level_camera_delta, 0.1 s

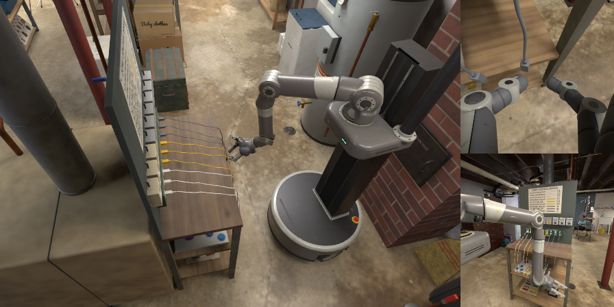R 49 1371 1123, -70 70 15, 17 -4 98, 27, tips 0 -26 176, 30 122 159, 0 24 178, -30 124 157. Base. Camera 1919, 3 77 63, 100 -3 0

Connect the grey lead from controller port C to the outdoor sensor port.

R486505491500519500500t500500500i500503497m500500500r500500500 B500500500
